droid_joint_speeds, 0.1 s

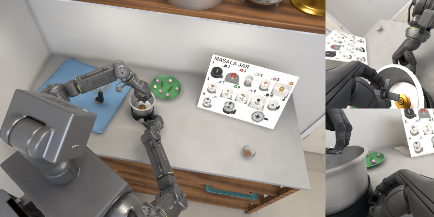R joints 29 5 -64 75 -11 -40 109, 524 131 24, 18 68 -71, 97 -25 0, 16, tips 12 23 105, 20 52 106, 5 52 106, -8 36 47, -18 35 43. L joints 38 43 -39 90 75 -67 -36, 543 205 126, 0 0 -100, -50 87 0, 23, tips 13 -21 104, 19 -55 106, 6 -57 105, -8 -35 48, -18 -34 43. Torso joints 796. Base. Camera 43 -269 1082, 45 31 -83, 62 -78 5

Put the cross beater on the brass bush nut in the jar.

[0.00, 0.00, 0.00, 0.00, 0.00, 0.00, 0.00, 0.98, 0.000, 0.000, 0.000, 0.000, 0.000, 0.000, 0.000, 0.000, 0.000, 0.000, 0.000, 0.000, 0.000, 0.000, 0.000, -0.15, -0.10, -0.05, -0.20, -0.10, 0.23, -0.10, 0.90, 0.000, 0.000, 0.000, 0.000, 0.000, 0.000, 0.000, 0.000, 0.000, 0.000, 0.000, 0.000, 0.000, 0.000, 0.000, -0.001, 0.000, 0.000, 0.00]
